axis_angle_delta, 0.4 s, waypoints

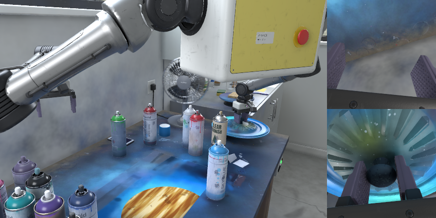R 494 -472 89, 5 -1 -100, 2 100 -1, 38. L 394 435 300, 0 0 -100, 0 100 0, 94. Base. Camera -509 492 579, 85 -43 -31, -45 -90 1

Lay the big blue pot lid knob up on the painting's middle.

right position: -0.8 2.3 12.9; rotation: -0.02 0.06 1.00 3.9; gripper: 2.9
left position: 0.0 0.0 0.0
base: 0.0 0.0 0.0
